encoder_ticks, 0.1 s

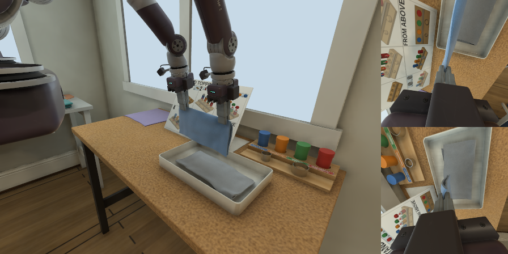R joints 2 46 14 86 2 23 87, 552 -202 196, 18 1 -98, -98 0 -18, 5. L joints -24 56 6 76 -9 32 -58, 556 -11 200, 19 1 -98, -98 0 -19, 5. Torso joints 842. Base. Camera 70 -523 393, 66 65 -37, 70 -71 2
2068,2576,2206,3028,2067,2311,3033,5,1774,2684,2114,2918,1942,2415,1386,5,842,0,0,2048

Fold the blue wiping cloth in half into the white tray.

2120,2594,2197,2998,2080,2322,2970,5,1735,2745,2085,2828,1938,2472,1421,4,842,0,0,2048
